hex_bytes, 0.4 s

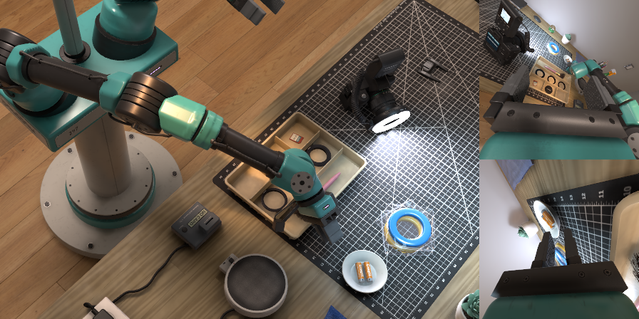R 282 1525 724, 50 64 -58, -38 77 51, 19. L 118 1243 1168, 73 28 -62, -48 -44 -76, 94. Camera 1590, 4 85 52, 100 -4 0

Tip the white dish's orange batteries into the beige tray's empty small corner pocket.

7B97F084E80080A7C3CB4800800801800800800000
